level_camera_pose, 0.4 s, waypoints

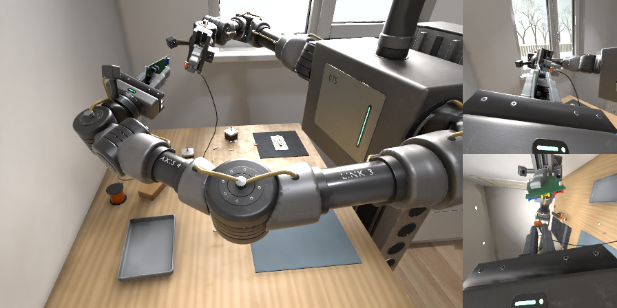R -98 204 680, -7 12 -99, -31 94 13, 9. L -165 202 627, 40 -27 87, 89 33 -31, 17. Base. Camera 1367, 0 57 82, 100 0 0
R476551420493512401469594513009 L459551407540473587589533469017 B500500500

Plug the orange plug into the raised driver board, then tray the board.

R469550415493512401469594513000 L459550406540473587589533469000 B501500500
